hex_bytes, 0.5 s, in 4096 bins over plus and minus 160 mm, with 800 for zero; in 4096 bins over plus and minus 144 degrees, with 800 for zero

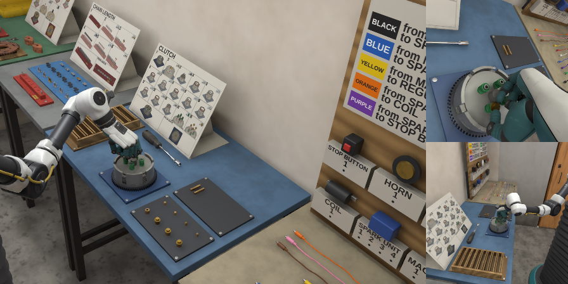R -223 900 1193, -7 100 1, 98 7 -19, 5, tips 17 32 106, 18 61 107, 6 43 74, -10 40 65, -22 40 58. Base. Camera 1852, 4 57 82, 100 -7 0

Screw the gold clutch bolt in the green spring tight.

81F81C7FF8057C54B6EFD8008008007F581180080080080080080080E8077FA80E800800800
